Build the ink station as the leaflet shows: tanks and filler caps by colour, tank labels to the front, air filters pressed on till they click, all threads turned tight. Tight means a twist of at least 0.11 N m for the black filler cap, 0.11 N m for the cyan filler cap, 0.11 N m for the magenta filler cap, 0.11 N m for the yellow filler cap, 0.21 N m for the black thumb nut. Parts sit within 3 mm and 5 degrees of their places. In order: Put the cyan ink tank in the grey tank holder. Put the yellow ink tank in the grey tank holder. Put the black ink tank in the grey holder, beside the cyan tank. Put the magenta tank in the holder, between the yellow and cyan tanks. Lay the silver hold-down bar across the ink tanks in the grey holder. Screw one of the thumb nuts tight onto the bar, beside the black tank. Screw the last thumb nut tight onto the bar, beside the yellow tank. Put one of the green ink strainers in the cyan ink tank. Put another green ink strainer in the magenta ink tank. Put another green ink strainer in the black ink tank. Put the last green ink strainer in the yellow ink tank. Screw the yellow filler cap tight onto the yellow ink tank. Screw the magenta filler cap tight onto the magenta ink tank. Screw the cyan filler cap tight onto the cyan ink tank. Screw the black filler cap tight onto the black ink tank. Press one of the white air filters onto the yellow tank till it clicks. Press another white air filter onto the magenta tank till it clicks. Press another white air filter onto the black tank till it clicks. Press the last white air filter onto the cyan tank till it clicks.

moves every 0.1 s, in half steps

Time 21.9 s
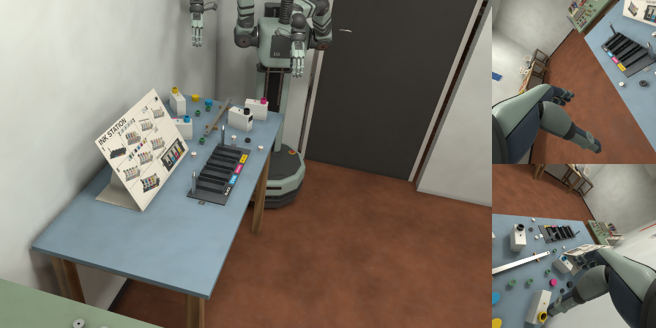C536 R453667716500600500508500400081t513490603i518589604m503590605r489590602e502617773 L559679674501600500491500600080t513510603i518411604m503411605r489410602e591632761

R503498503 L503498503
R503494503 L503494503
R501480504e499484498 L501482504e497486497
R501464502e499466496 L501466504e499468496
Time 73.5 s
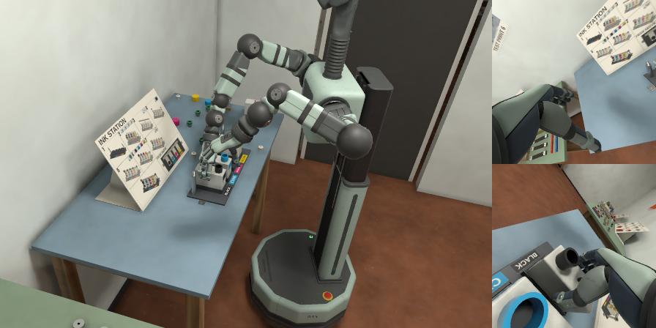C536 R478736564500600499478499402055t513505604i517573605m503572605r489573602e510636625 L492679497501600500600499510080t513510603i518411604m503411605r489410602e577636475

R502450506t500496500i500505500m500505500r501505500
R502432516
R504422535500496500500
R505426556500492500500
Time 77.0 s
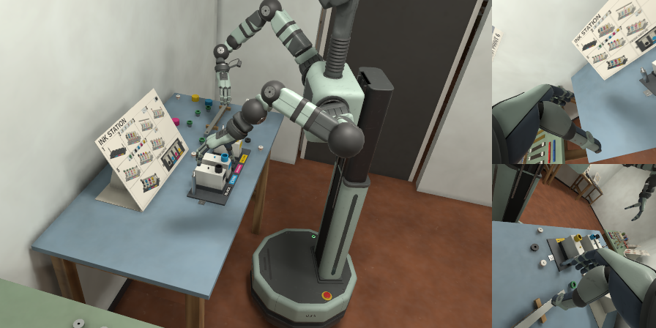C536 R488714670500600500517500402063t513502604i517578605m503577605r490578602e532619687 L489680503501600500600499505080t513510603i518411604m503411605r489410602e571636478

B486490439
B485489435
B486489436
B488491442
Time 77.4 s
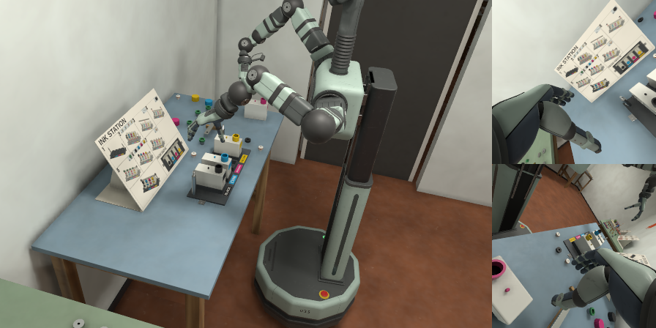C536 R509715695499600500498500400063t513502604i517578605m503577605r490578602e557619703 L479679531501600500599499486080t513510603i518411604m503411605r489410602e554636491

B490493454
B493495468
B497497485
hold
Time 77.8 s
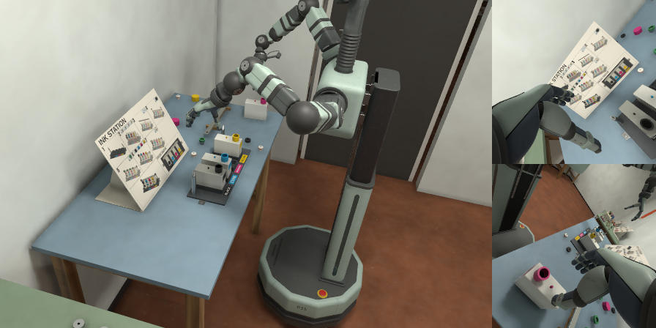C536 R526715709499600500486499401063t513502604i517578605m503577605r490578602e571620709 L476679550500600499596499473080t513510603i518411604m503411605r489410602e546636498

R499498496
hold
hold
hold
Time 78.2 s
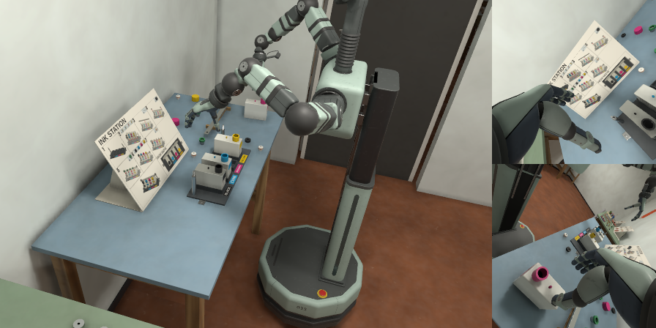C536 R525715708499600500486500401063t513502604i517578605m503577605r490578602e570619709 L475679549501600500596499474080t513510603i518411604m503411605r489410602e546636498

hold
hold
hold
R499508496500498500500
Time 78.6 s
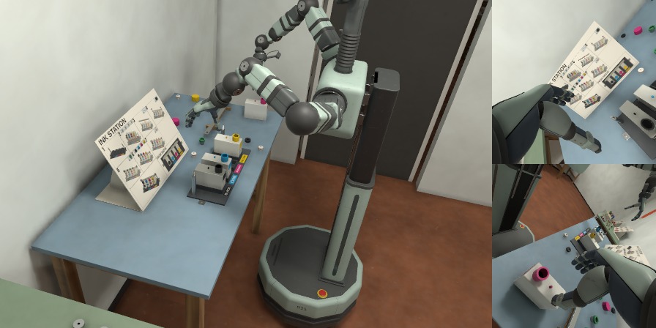C536 R526715708499600500486500401063t513502604i517578605m503577605r490578602e570619709 L475679549501600500596499474080t513510603i518411604m503411605r489410602e546636498

R496518495
R497530497502498499500
R499538498
R500532500
